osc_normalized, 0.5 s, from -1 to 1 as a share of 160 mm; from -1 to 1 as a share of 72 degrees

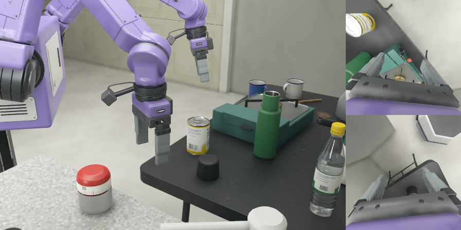R 372 -335 742, 0 0 -100, -33 94 0, 94. L 580 49 788, 18 -11 -98, 13 99 -8, 94. Camera 312 -1014 1118, 14 91 -40, 99 -15 0

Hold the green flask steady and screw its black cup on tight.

[0.328, 0.152, -0.093, -0.003, -0.001, 0.457, -1.00, 0.191, -0.389, -0.088, -0.129, -0.258, -0.172, -1.00]
